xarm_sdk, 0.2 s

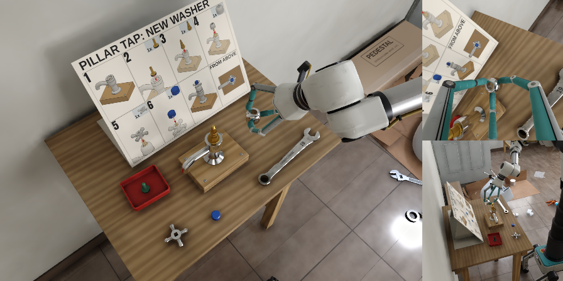R 533 -221 930, 55 8 -83, -83 -11 -55, 33, tips 0 -22 198, 21 12 199, -21 12 199. Base. Camera 177 175 1633, 43 -31 -85, -59 -81 0
arm.set_servo_cartesian([532.8, -221.3, 930.1, -146.5, 0.1, -82.3])
arm.set_gripper_position(162)
arm.move_thumb(0.0, -21.6, 198.5)
arm.move_index(20.6, 11.7, 199.0)
arm.move_middle(-20.8, 11.8, 199.0)
base.move(0.0, 0.0, 0.0)

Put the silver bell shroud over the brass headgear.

arm.set_servo_cartesian([528.7, -179.2, 986.8, -146.6, 0.2, -79.8])
arm.set_gripper_position(91)
arm.move_thumb(0.0, -10.5, 195.5)
arm.move_index(3.6, 2.1, 193.4)
arm.move_middle(-3.6, 2.3, 193.5)
base.move(-0.1, 0.0, 0.0)
